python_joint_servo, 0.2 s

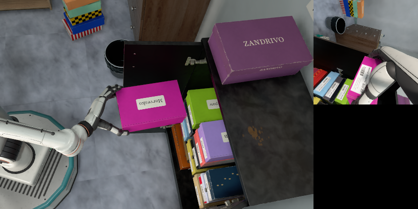R joints -5 -16 110 -90 -75 42, 543 254 819, 79 43 -43, -48 88 -1, 136, tips 22 -26 168, 30 159 171, 6 158 173, -17 164 162, -40 152 142. Torso joints 6. Base. Camera 677 -199 1983, 0 42 -91, 96 26 12
arm.servo_j([-0.086, -0.277, 1.925, -1.563, -1.311, 0.735])
arm.gripper.move(0.136)
arm.move_thumb(0.022, -0.026, 0.168)
arm.move_index(0.030, 0.159, 0.171)
arm.move_middle(0.006, 0.158, 0.173)
arm.move_ring(-0.017, 0.164, 0.162)
arm.move_little(-0.040, 0.152, 0.142)
torso.move(0.006)
base.move(0.000, 0.000, 0.000)

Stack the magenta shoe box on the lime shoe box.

arm.servo_j([-0.096, -0.247, 1.898, -1.567, -1.298, 0.731])
arm.move_thumb(0.019, 0.000, 0.174)
arm.move_index(0.031, 0.137, 0.177)
arm.move_middle(0.004, 0.145, 0.175)
arm.move_ring(-0.017, 0.160, 0.164)
